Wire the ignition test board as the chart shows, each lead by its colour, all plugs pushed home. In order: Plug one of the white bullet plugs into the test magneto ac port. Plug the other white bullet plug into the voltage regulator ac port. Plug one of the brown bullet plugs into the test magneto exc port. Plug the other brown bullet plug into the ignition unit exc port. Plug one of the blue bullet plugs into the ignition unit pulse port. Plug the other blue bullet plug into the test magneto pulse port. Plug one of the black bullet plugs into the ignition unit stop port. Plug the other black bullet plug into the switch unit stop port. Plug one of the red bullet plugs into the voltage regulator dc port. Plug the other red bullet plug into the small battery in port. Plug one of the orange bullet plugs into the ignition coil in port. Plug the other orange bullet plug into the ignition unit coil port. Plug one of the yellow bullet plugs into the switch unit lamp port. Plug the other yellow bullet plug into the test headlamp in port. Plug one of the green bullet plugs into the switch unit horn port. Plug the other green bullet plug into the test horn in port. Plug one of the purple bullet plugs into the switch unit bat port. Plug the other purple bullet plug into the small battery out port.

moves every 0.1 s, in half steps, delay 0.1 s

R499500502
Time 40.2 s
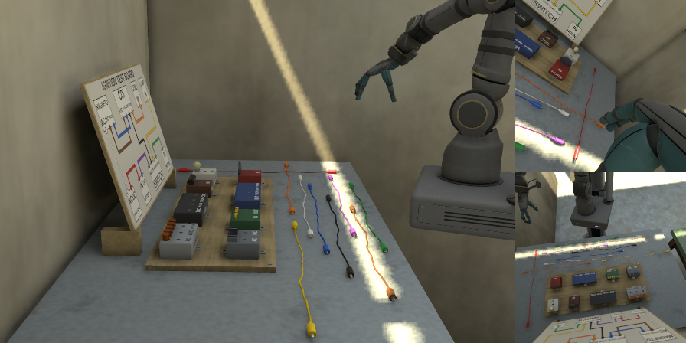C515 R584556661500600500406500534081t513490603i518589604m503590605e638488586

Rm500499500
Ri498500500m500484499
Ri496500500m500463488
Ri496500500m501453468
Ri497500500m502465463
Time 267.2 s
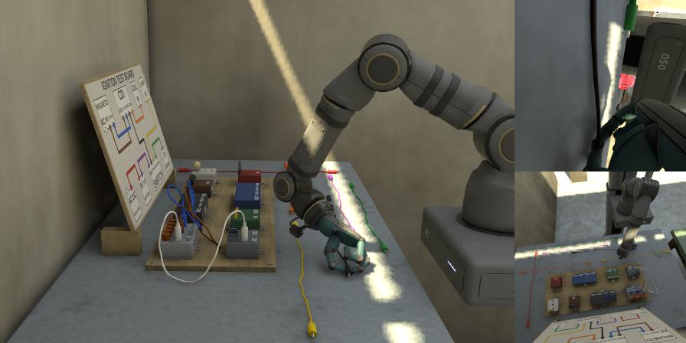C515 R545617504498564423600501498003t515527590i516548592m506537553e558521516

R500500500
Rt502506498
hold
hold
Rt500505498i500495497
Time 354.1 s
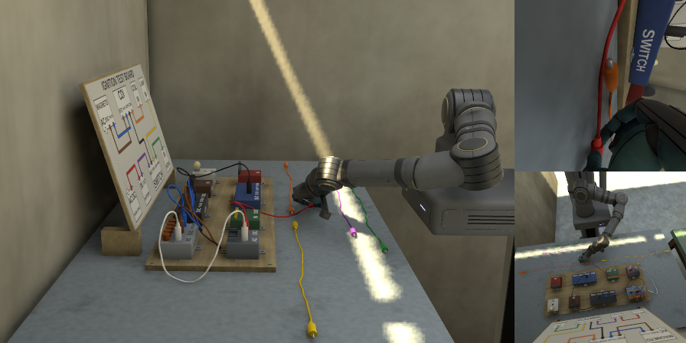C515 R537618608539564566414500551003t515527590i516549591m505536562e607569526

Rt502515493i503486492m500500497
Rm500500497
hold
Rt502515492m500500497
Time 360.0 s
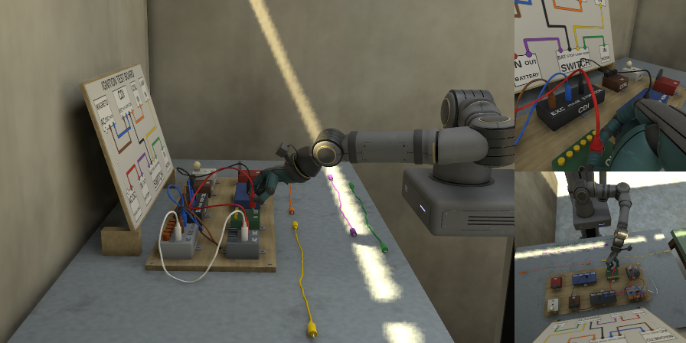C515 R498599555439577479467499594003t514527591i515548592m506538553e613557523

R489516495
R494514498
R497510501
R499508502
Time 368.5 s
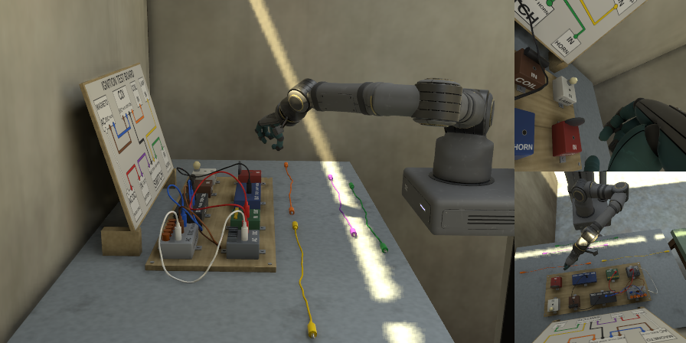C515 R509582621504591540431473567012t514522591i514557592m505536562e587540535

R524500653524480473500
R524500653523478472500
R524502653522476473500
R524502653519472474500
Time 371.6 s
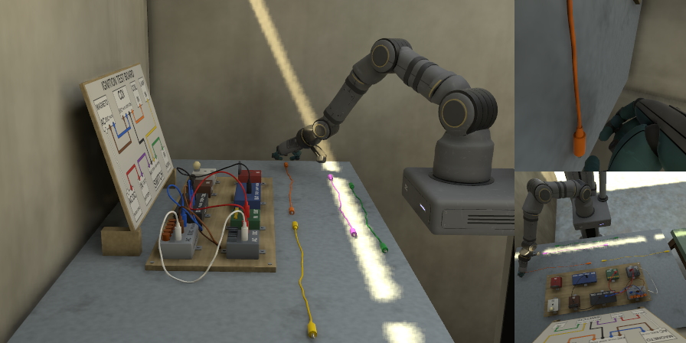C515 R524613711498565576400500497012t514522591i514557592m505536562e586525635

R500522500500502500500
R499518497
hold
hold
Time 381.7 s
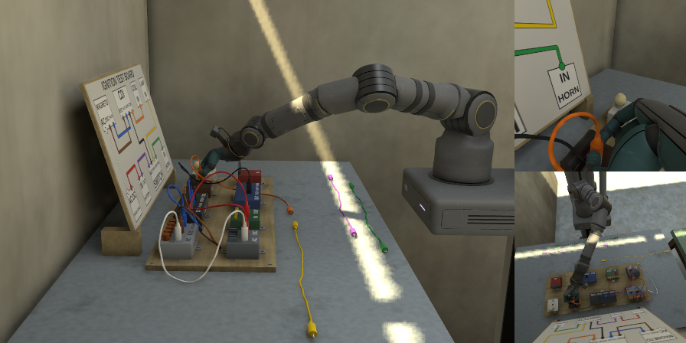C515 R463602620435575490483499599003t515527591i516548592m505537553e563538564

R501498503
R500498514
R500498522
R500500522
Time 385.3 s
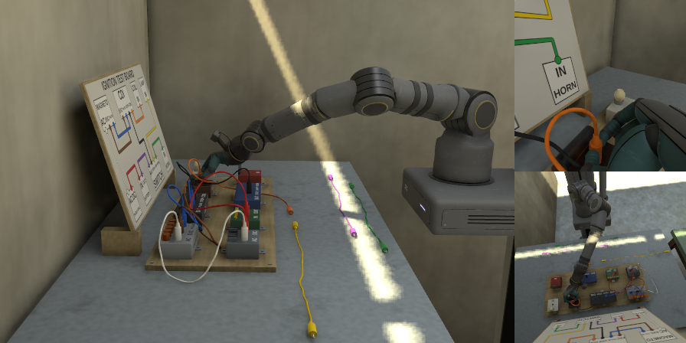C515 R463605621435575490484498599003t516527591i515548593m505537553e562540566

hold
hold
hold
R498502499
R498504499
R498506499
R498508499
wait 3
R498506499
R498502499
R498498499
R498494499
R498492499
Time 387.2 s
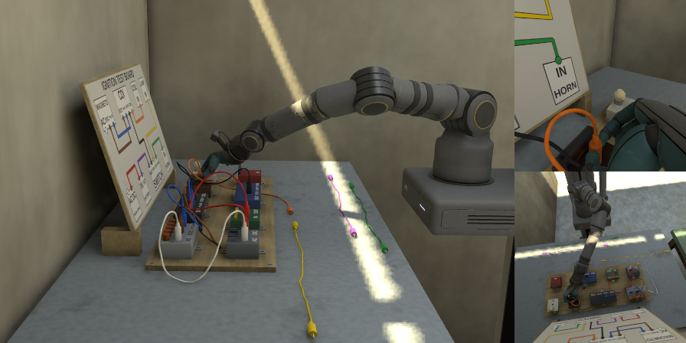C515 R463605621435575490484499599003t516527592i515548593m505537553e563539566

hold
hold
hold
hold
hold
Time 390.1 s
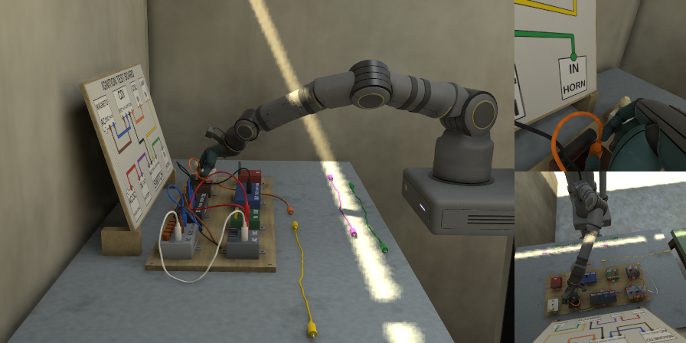C515 R463603621453587488470497595010t514524591i515555591m505536562e562536571

R499482502512472455500
R499486502509480468500
hold
hold
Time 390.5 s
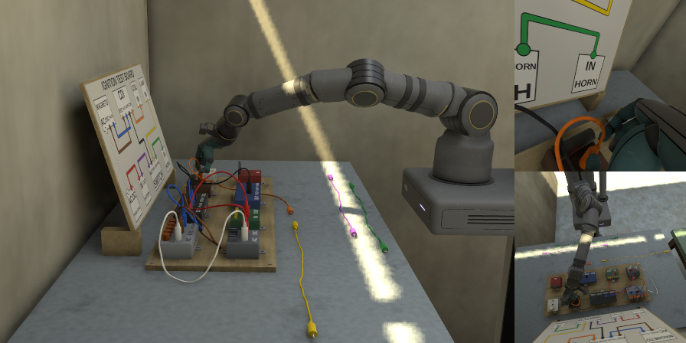C515 R464600621476597489457499590009t514524591i514555591m505536562e560537578

R502498501
hold
hold
R498500499t500502500i500497500
R497500498t500504500i500495500
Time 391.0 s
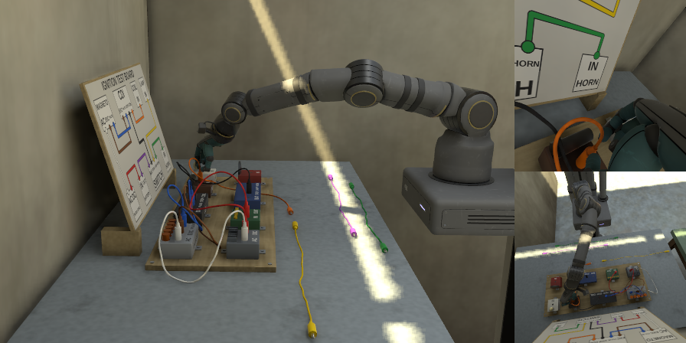C515 R464600622479597490455500589009t514525591i514555591m505536562e560537579

R497500498
Ri500495500
Rt500502500i500495500
Ri500495500
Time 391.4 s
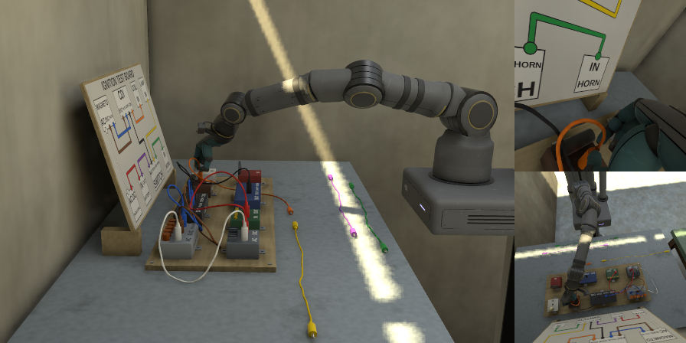C515 R463600621479597490455500589003t514528591i515550592m505536562e560537579

R503500499t500503500i501495500
R504502500t500503500i501495500
R504504500t500504500i500499500
R503506499t501509495i501491494m500500499
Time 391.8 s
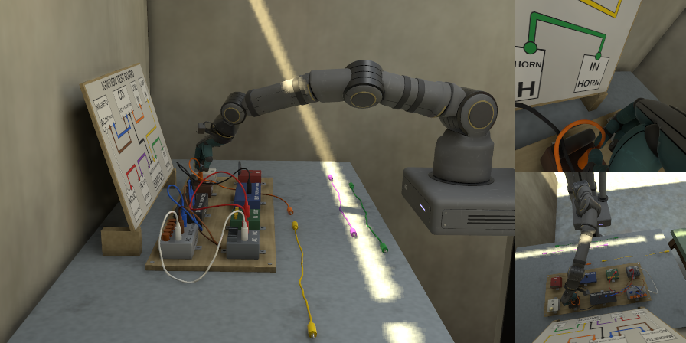C515 R464600621479597490455500589000t514530591i516545592m505536562e560537578

R502508501t503518488i504483487m500500497
R500510500t504523482i504478480
R499512502i502478481m500500497
R499516502m500500497
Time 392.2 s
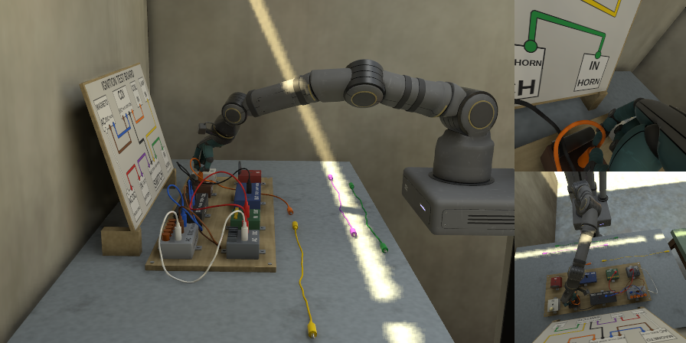C515 R464600621479597490455499589000t514531591i518545592m505536560e560537578

R500518500
R500520500m500500497
hold
R500520500499500497500
Rm500500498
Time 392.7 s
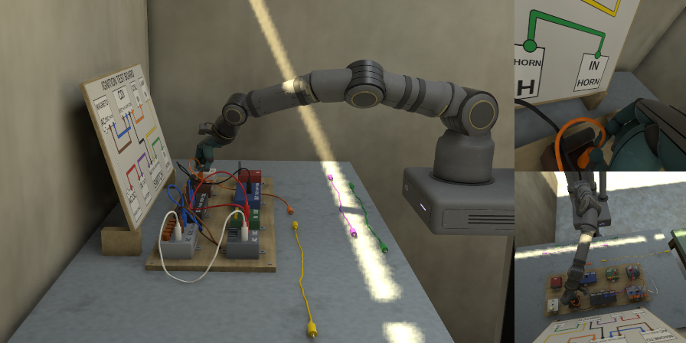C515 R464600621478597490455499589000t514531590i516545592m505537555e560537578

hold
hold
R500522500m500501499
R500524500
R500526500
R500528500
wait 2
R501530498
R501532498
R501534498
R501536498
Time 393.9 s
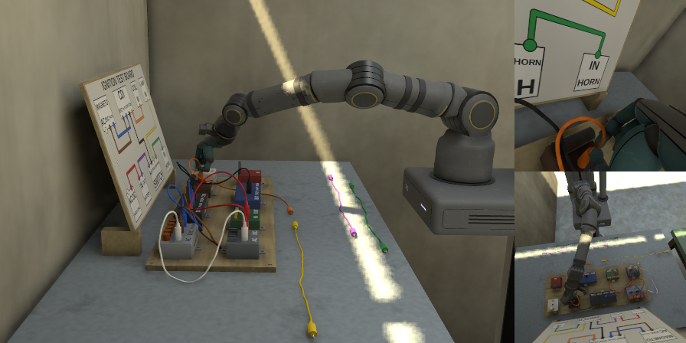C515 R464601621478597490454499589000t514531590i516545591m505538553e560538579

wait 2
R501526498
R501518498
R501508498
R501500498
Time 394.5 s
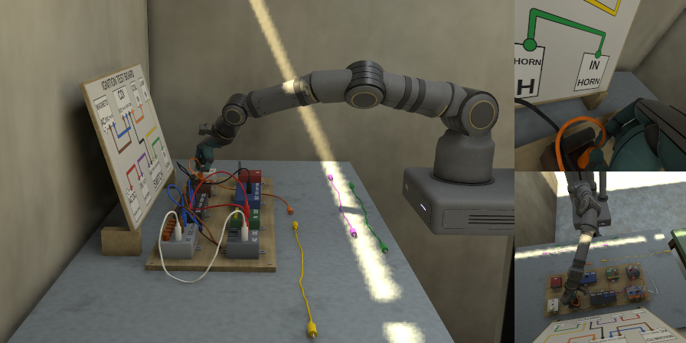C515 R464601621479597490455499589000t514530590i516545591m505538553e560538579

R501498498
R501496498
R501496498
R501494498
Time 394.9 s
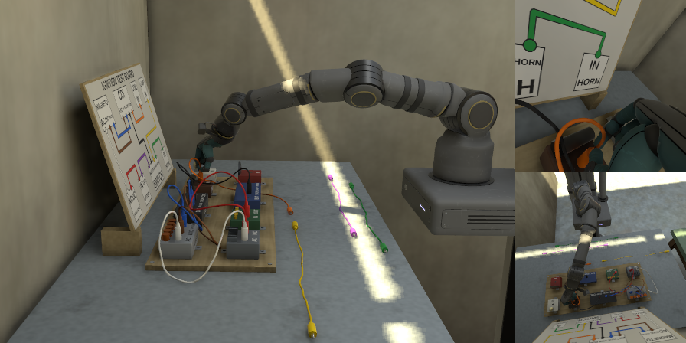C515 R464600621480597490455500589000t514531591i516545592m505538553e560537579

Rt505524482i506477480
hold
R500496500
Rt505525481i506477479
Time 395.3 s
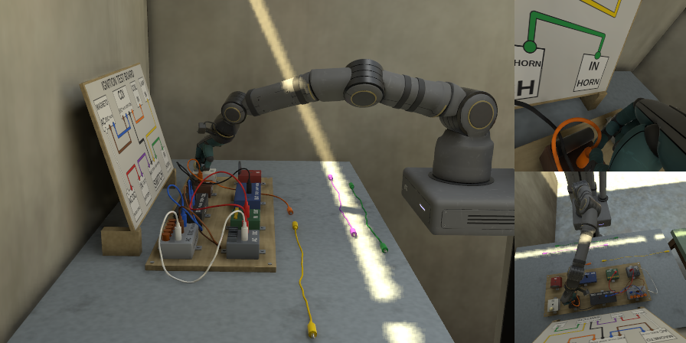C515 R464600621480597490455500589000t514531591i516544593m505537553e560537578

hold
hold
R500498500t504522484i505479482m500501499
Rt503518488i504482486m500501498
R502496501t503516490i504484488
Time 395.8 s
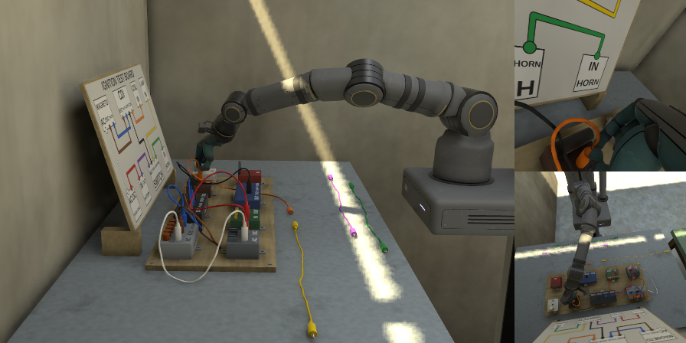C515 R464600621480597490455500589000t514532592i516544593m505538552e560537578

R502494501t503515491i503485489
Rt503517489i504483487m500500501
Rt504519487i505482485
Rt505519486i505482484
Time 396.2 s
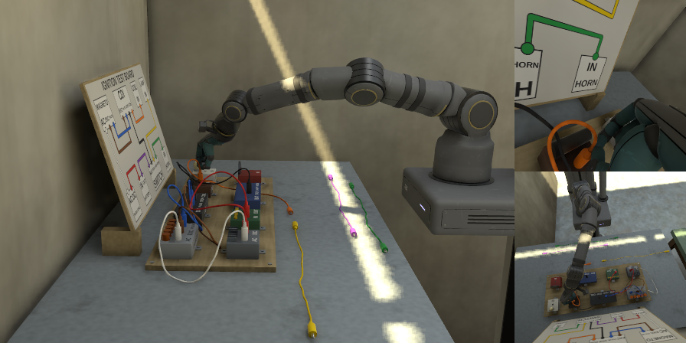C515 R464599621480597490455500589000t513535590i516541592m505538552e560536578

Rt505520485i505482483
Rt506521483i505480481
Rt506522483i506480480
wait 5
Rm500499500
Rt505515489i504486487m500500502
Rt502499497i500502497m500499505
Rt501488501i498514500m500500506
Rt501487501i498516500m500499507
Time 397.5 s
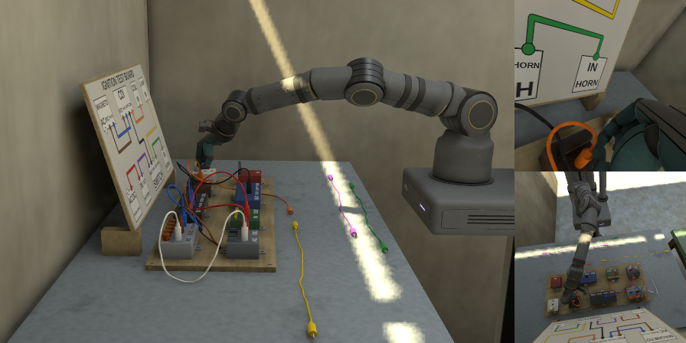C515 R464599621480597490455500589000t513535589i516542591m505538554e560536578

Rt501489502i498513501
Ri499505501m500499503
Rm500500502
hold
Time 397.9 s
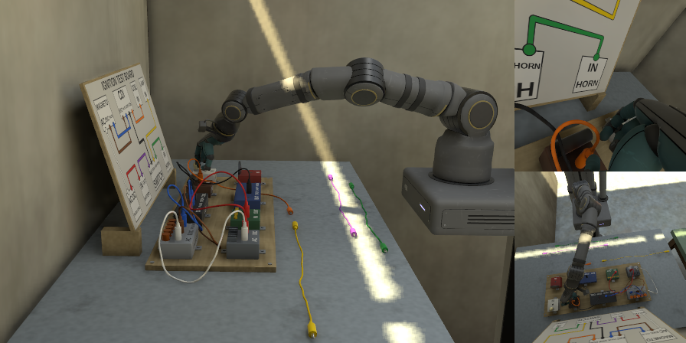C515 R464599621480597490455500589012t514523591i514557592m505536561e560536578

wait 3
R502500501499500502500
R502504501496506510500
R502508501494510517500
R502510501493516526500
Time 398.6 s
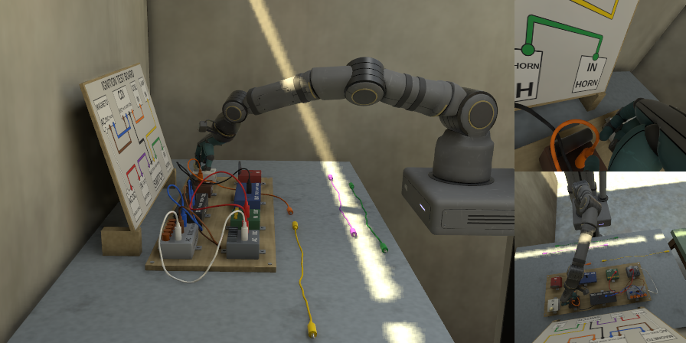C515 R464599621478597489456500590012t514522591i514557592m505537562e560536578

R500512500492518528500
R501512498491518530500
R500512500491518530500
R502512501490518531500
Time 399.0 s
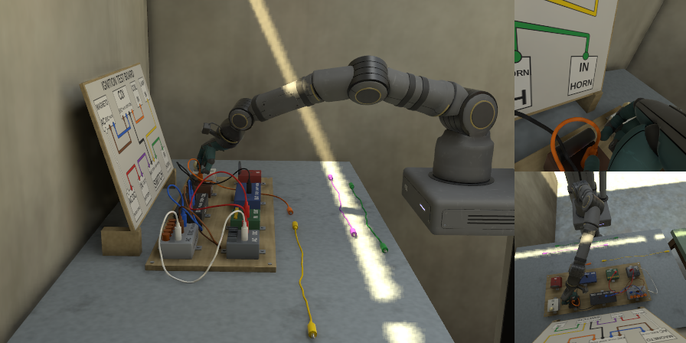C515 R464601621463592488464498593012t515522591i514557592m505537562e561535574

R502512501491518532500
R503512499491518532500
R501512498492518531500
R501514498491518530500
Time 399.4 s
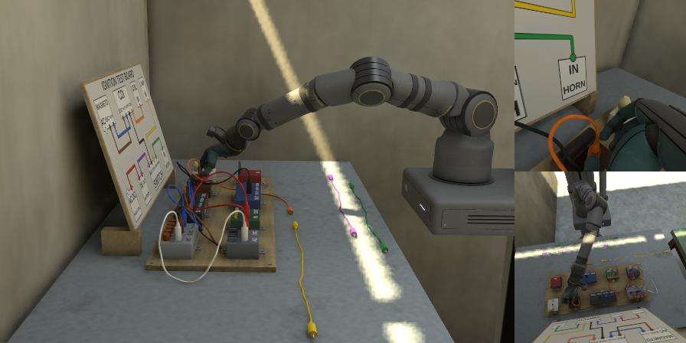C515 R463603621447584488473498596012t515522591i514557592m505537562e562535571

R500514500492518528500
R500510500493514522500
hold
hold
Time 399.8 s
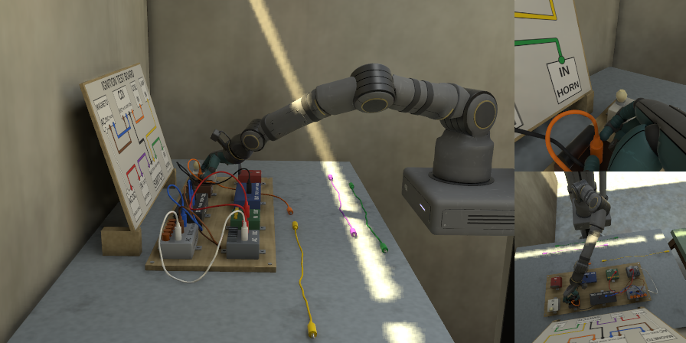C515 R463604621435575489482499598012t515522591i514557592m505537562e563538566

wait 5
R500500500
hold
hold
Rt500505500i501495500
hold
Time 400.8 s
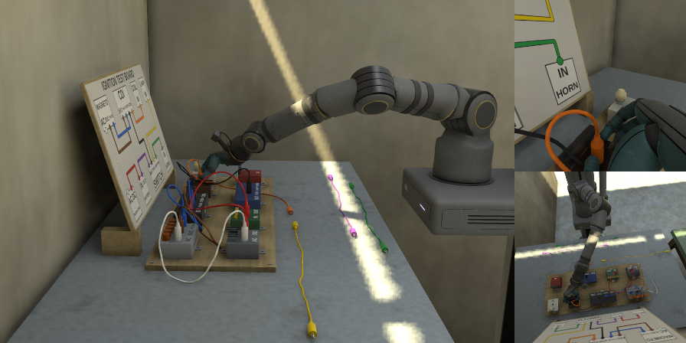C515 R463605620434574490483499599012t514522591i514557592m505537562e563539566

R501500503i501494500
Ri500494500
Ri500495500
Rt500497500
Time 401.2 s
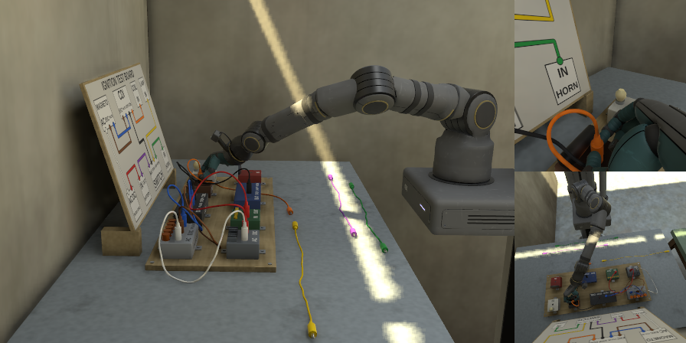C515 R463605621434574490483499599004t515527591i515550592m505537562e563539566

Rt501505497i502493496m500500499
R500500500t502513493i503486491m500500497
Rt502519489i504482487
Rt502517490m500500497
Rt502518490m500500497
hold
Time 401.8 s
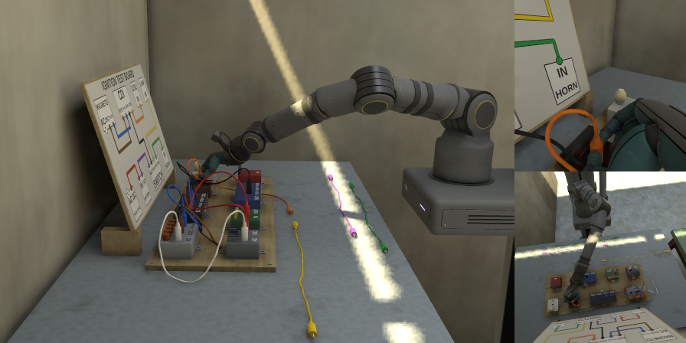C515 R463605621434574490483499599003t515528590i515549592m505537559e563539566

Rm500500497
hold
hold
Rm500500498
hold
hold
Rm500501499
R500498500
R500496500
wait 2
R500494500
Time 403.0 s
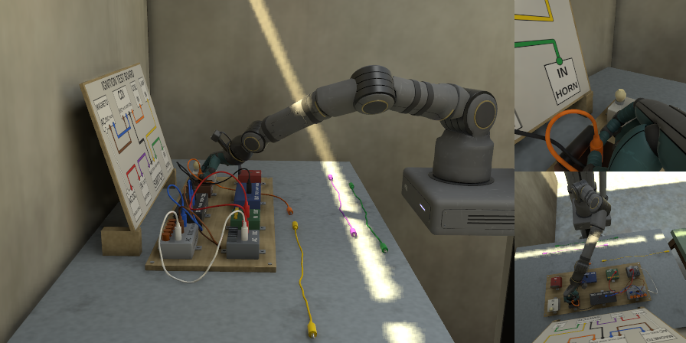C515 R463605621434574490483499599003t514528590i515549592m505538553e563539566

hold
R500492500
hold
hold
hold
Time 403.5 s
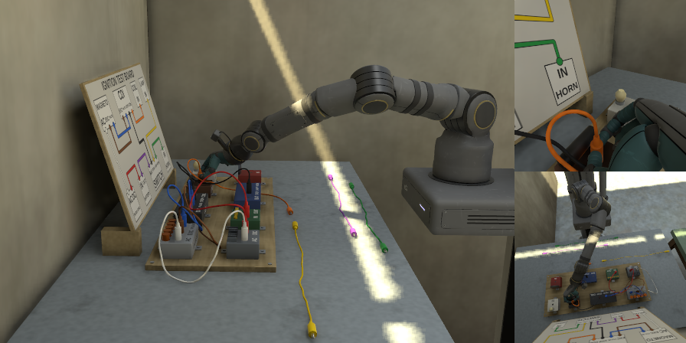C515 R463604621434574490483499599003t514528591i515549593m505538553e563539566

R502496501t504518488i505480485m500500499
R502500501t504519487i505480484
R502504501t504521487i505478484
R502508501
R502512501i505478483
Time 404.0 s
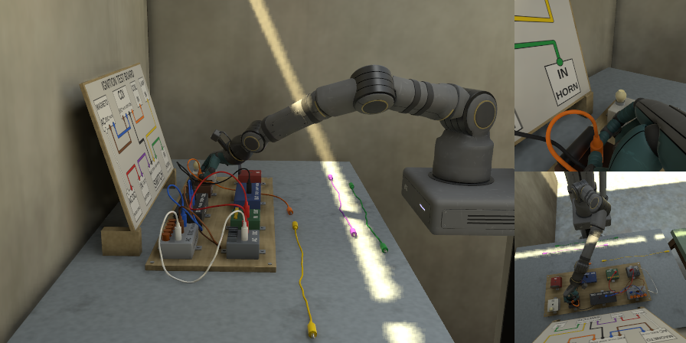C515 R463604621434574490483499599003t514528591i515549593m505538552e563539566

R502516501
hold
hold
hold
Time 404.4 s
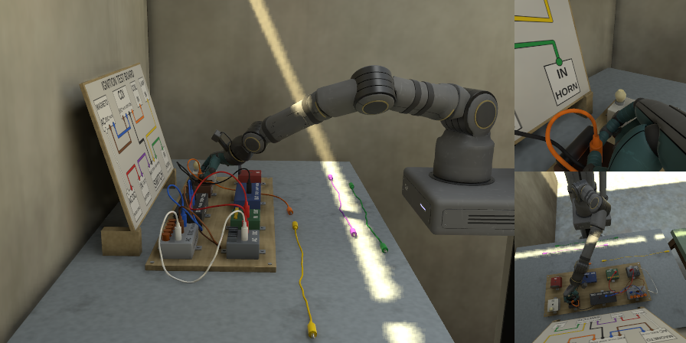C515 R463605621433574490483498599003t514528591i516548593m505538552e563539566

hold
R500510500t501512494i502488493
R500508500500500500500t499500500i500499500
R501504498t500499500i500501500
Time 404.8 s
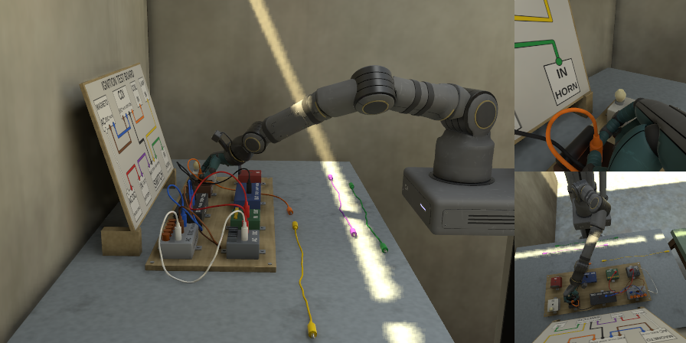C515 R463605621433574490483498599003t515528591i516548593m505538552e563539566

R503498499t500498500i500502500
R509492501t500497500i500502500
R518486502t500497500i500502500
R529472502t499494501i499508499m500499504
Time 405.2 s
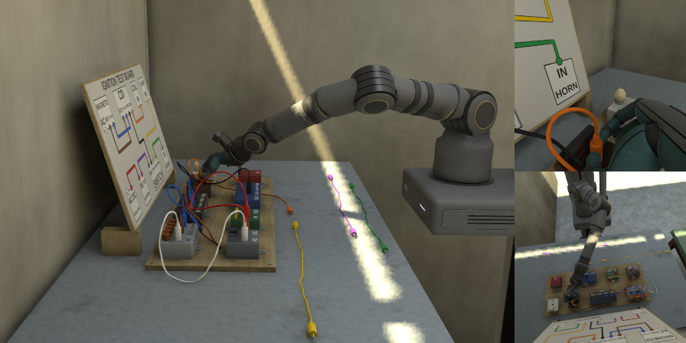C515 R463604621433574490483498598007t515525590i515551593m505538552e563539566

R539454501498502499500t500497500i499507498m500498506
R542436498488508492500i499504499m500499507
R540424492478518486500m500500505
R536422488471524479500i500499500m500501504
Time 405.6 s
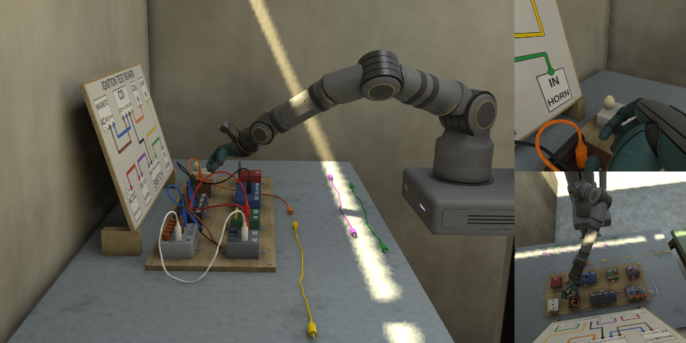C515 R469598621434574489485501599013t514522591i514558592m505536559e566531564

R537428483466530476500
R542440479464532475500
R548452476464532475500m500500501
R555462473465532473500
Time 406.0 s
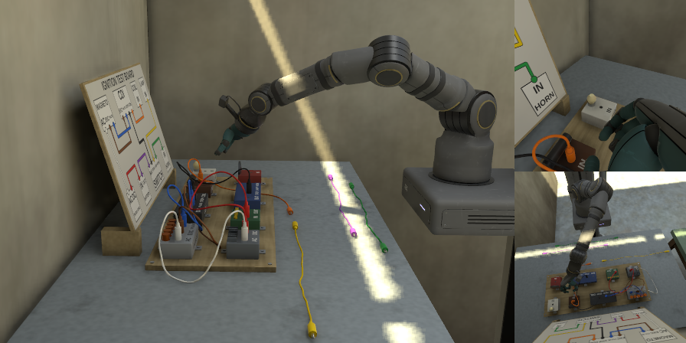C515 R474588618440579486498517599013t514522590i514557592m505537562e570523563

R559472471465532473500
R561478470466532471500
R563484469466534471500
R563488469467534470500
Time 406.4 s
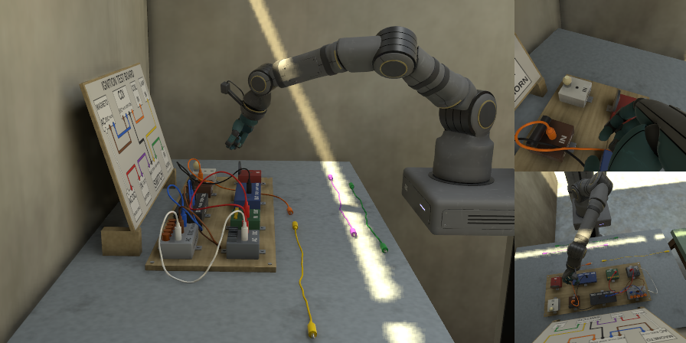C515 R484583613450584479520535592012t514522590i514557592m505537562e573519563

R564492470467534470500
R564496470467532470500
R565500468468532468500
R564502467468532468500
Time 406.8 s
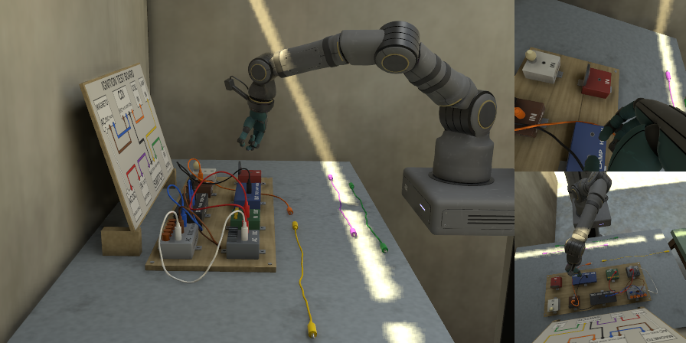C515 R494582608458587473542544579012t514522590i514557592m505537562e574516564

R564506467469532466500
R563510469470532465500e491506511
R561514470470532465500
R560522472473532464500
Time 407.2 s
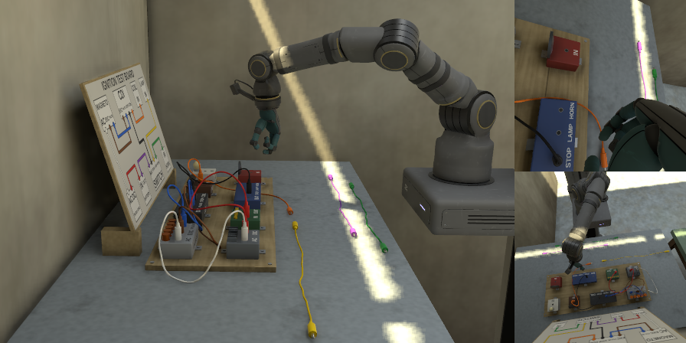C515 R503583603467588466560547565012t514522590i514557592m505537562e574515566

R558528473473530464500
R554538475474530462500
R547546478474528460500
R538554481475528458500
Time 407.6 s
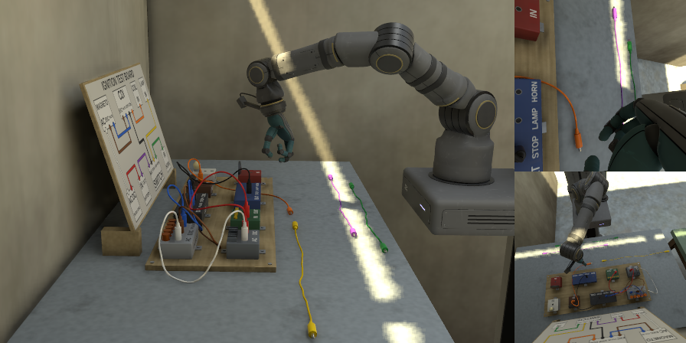C515 R513588598479588458579541545012t514522590i514557592m505537562e572517568

R530562486475526458500
R523568491475526458500
R519572493476524459500
R518578495478522460500
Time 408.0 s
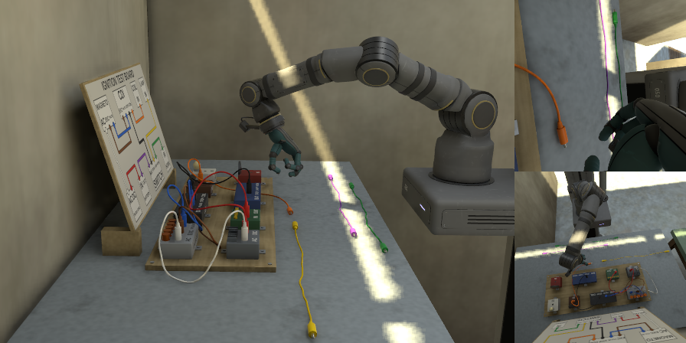C515 R518597596492585448592527529012t514522590i514557592m505537562e566524573

R516580494482518465500e466574554
R513570494487512475500e476558542
R508554498
R504532500
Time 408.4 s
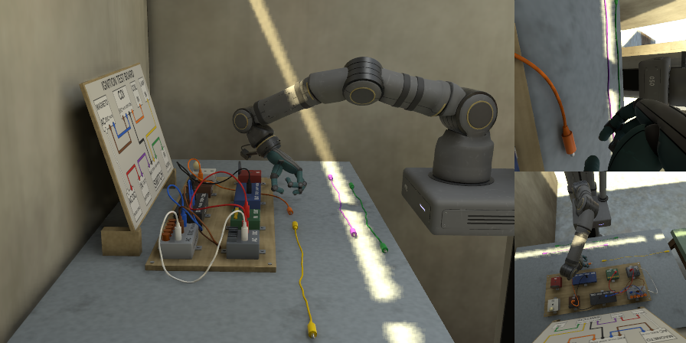C515 R521608594501581441598512518012t514522590i514557592m505537562e560536581

R502516501
hold
hold
hold
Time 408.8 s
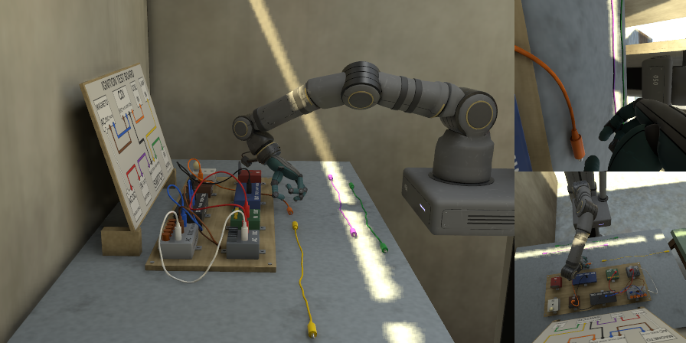C515 R521611594502581441598511518012t514522590i514557592m505537562e559538582

R501508498500502500500
R499518497503504499500
R500526496503506499500
R499528497504506500500
R499526497
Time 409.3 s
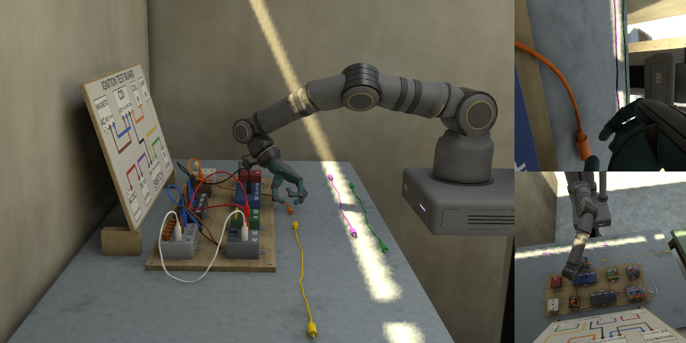C515 R521614594501581442598510516012t514522590i514557592m505537562e559539582

R500522500503504499500
R500518500
R499512502
R500508500
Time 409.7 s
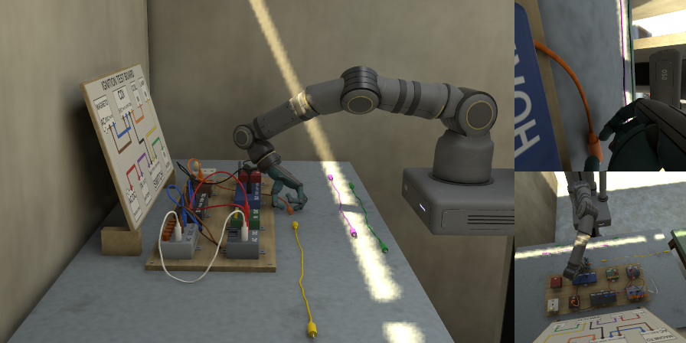C515 R521617594500582443599510514012t514522590i514557592m505537562e559541582

hold
hold
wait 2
Rt500505500i500495500
hold
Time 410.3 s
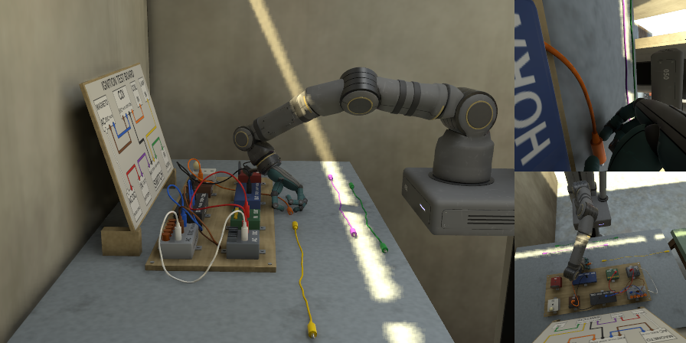C515 R521618594500582443599510514012t514522590i514557592m505537562e558542582

Ri501495500
Ri501495500
R501498503t500501500i501495500
Rt500502500i500495500
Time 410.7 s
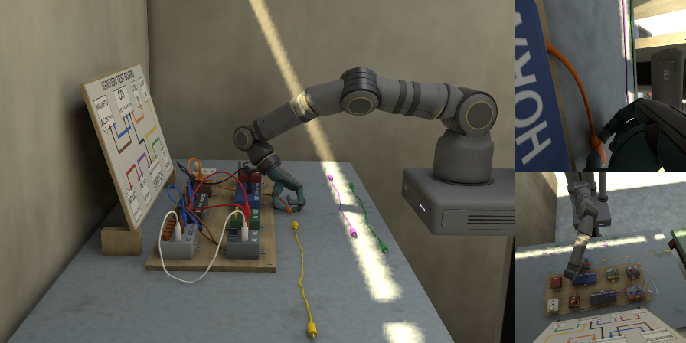C515 R521618593500582443599510514005t514527591i515551592m505537562e558542582

Rt500500499i500497498
Rt501506496i501493495m500500498
Rt502512493i503488492m500500497
R500500500t502514493i503488492
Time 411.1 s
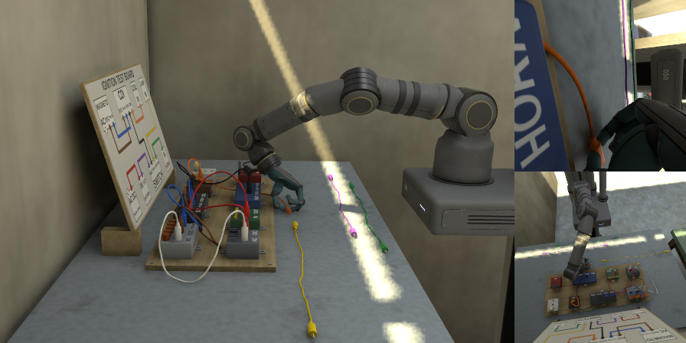C515 R521618594500582443599510514003t514526590i515548591m505537562e558542582

Rt502516492i503486491m500500497
hold
Rm500500497
hold
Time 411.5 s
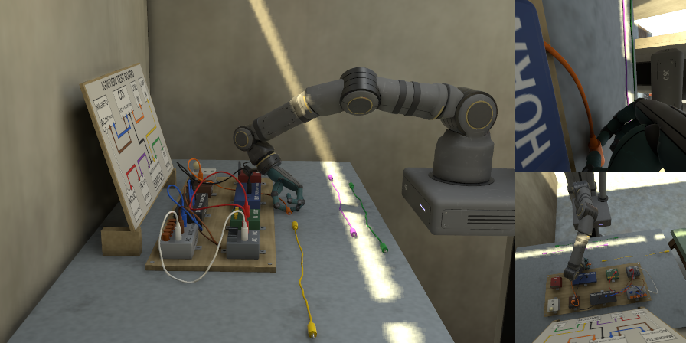C515 R521618594500582443599510514003t515527590i516548591m506537558e558542582

hold
Rm500500498
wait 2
R500498500m500500498
R500496500
R500492500
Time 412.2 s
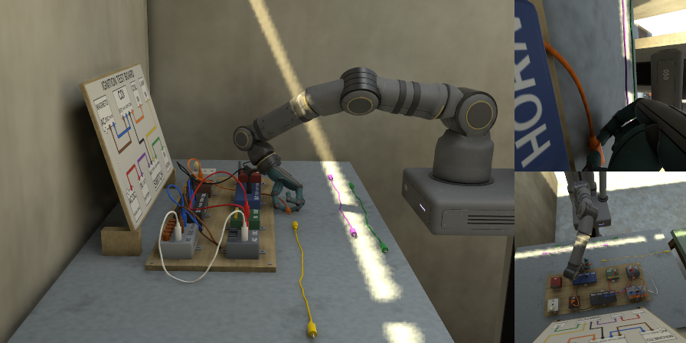C515 R521618594500582443599510514003t515527590i516548592m506537554e558542582

R502488501
R502482501
R502478501
R500474500
